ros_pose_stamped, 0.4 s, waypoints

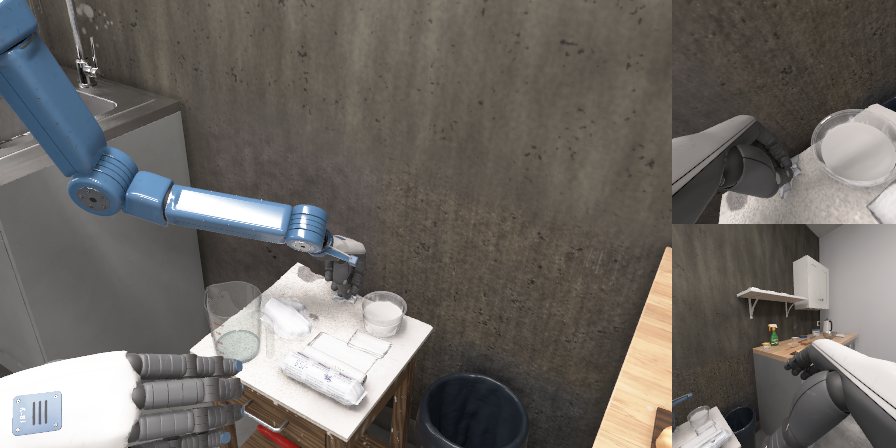R 690 48 442, -6 74 -67, 84 39 36, 136, tips 21 -15 175, 30 148 177, 6 149 178, -18 150 173, -40 147 146. L 497 732 32, 1 0 -100, 1 -100 0, 0, tips 24 -71 173, 30 -89 177, 6 -71 177, -18 -77 173, -39 -80 155. Camera 1111 -244 962, -47 70 -53, 83 56 1
right_pose: {position: {x: 0.6899, y: 0.0481, z: 0.4416}, orientation: {x: -0.431, y: -0.805, z: -0.343, w: 0.219}}
right_gripper: {position: 0.1363}
right_thumb: {thumb_x: 0.0212, thumb_y: -0.0155, thumb_z: 0.1753}
right_index: {index_x: 0.0299, index_y: 0.1485, index_z: 0.1770}
right_middle: {middle_x: 0.0056, middle_y: 0.1492, middle_z: 0.1779}
right_ring: {ring_x: -0.0178, ring_y: 0.1497, ring_z: 0.1727}
right_little: {little_x: -0.0399, little_y: 0.1470, little_z: 0.1459}
left_pose: {position: {x: 0.4968, y: 0.7316, z: 0.0324}, orientation: {x: 1.000, y: 0.007, z: 0.005, w: 0.002}}
left_gripper: {position: 0.0000}
left_thumb: {thumb_x: 0.0235, thumb_y: -0.0705, thumb_z: 0.1733}
left_index: {index_x: 0.0296, index_y: -0.0890, index_z: 0.1767}
left_middle: {middle_x: 0.0059, middle_y: -0.0706, middle_z: 0.1772}
left_ring: {ring_x: -0.0180, ring_y: -0.0773, ring_z: 0.1727}
left_little: {little_x: -0.0388, little_y: -0.0804, little_z: 0.1553}

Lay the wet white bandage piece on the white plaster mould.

right_pose: {position: {x: 0.6897, y: 0.0477, z: 0.4418}, orientation: {x: -0.431, y: -0.805, z: -0.344, w: 0.219}}
left_pose: {position: {x: 0.4963, y: 0.7288, z: 0.0384}, orientation: {x: 1.000, y: 0.006, z: 0.007, w: -0.001}}
left_gripper: {position: 0.0001}
left_thumb: {thumb_x: 0.0239, thumb_y: -0.0866, thumb_z: 0.1655}
left_index: {index_x: 0.0289, index_y: -0.0801, index_z: 0.1744}
left_middle: {middle_x: 0.0065, middle_y: -0.0641, middle_z: 0.1742}
left_ring: {ring_x: -0.0180, ring_y: -0.0774, ring_z: 0.1727}
left_little: {little_x: -0.0387, little_y: -0.0810, little_z: 0.1554}
